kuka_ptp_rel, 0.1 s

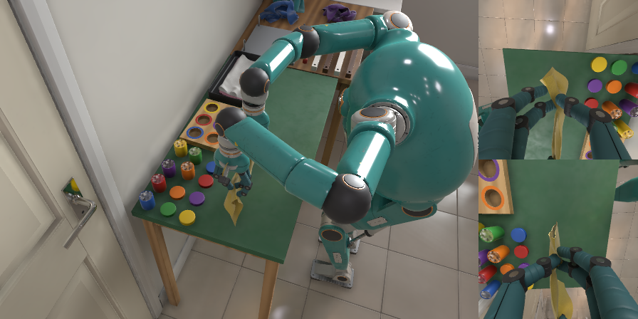R joints 130 -8 -62 48 89 -100 -97, 392 264 163, -1 0 -100, -100 -1 1, 0, tips 0 -5 141, 12 5 143, -12 3 144. L joints 100 113 -69 117 108 -88 -150, 397 419 163, -1 0 -100, 100 0 -1, 3, tips 0 4 143, 12 -24 147, -12 -8 146. Torso joints 387. Base. Camera 181 1010 1009, 21 -62 -76, -94 -33 1

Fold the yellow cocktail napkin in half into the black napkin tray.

R: PTP_REL {A1 -0.02, A2 0.96, A3 -0.11, A4 1.44, A5 -0.19, A6 -0.43, A7 -0.01}
L: PTP_REL {A1 0.26, A2 -0.16, A3 0.46, A4 0.74, A5 0.21, A6 -0.38, A7 1.55}
L: GRIP(1.8)
